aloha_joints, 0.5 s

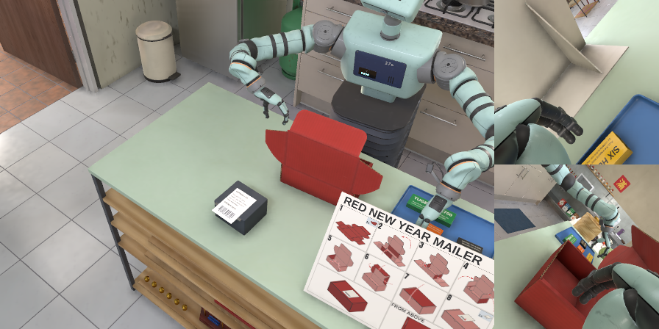R joints 70 68 -28 91 145 -94 -17, 551 -210 152, 3 20 -98, 12 97 20, 60, tips 12 3 104, 18 75 105, 4 76 105. L joints 72 64 -37 76 92 -79 35, 688 330 73, 0 -1 -100, -98 20 0, 46, tips 13 -10 104, 18 -69 105, 3 -69 105. Torso joints 142. Base. Camera 1605 275 1102, -61 -34 -71, -50 87 1
[1.262, 1.116, -0.652, 1.329, 1.611, -1.385, 0.614, 0.58, 0.013, -0.010, 0.104, 0.018, -0.069, 0.105, 0.003, -0.069, 0.105, 1.216, 1.186, -0.493, 1.596, 2.535, -1.640, -0.300, 0.74, 0.012, 0.003, 0.104, 0.018, 0.075, 0.105, 0.004, 0.076, 0.105, 0.142, 0.000, 0.000, 0.000]

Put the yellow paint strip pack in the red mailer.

[1.264, 1.085, -0.657, 1.266, 1.572, -1.354, 0.589, 0.58, 0.013, -0.010, 0.105, 0.018, -0.069, 0.105, 0.003, -0.069, 0.105, 1.216, 1.185, -0.492, 1.595, 2.536, -1.640, -0.301, 0.74, 0.013, 0.004, 0.104, 0.018, 0.075, 0.105, 0.004, 0.076, 0.105, 0.142, 0.000, 0.000, 0.000]
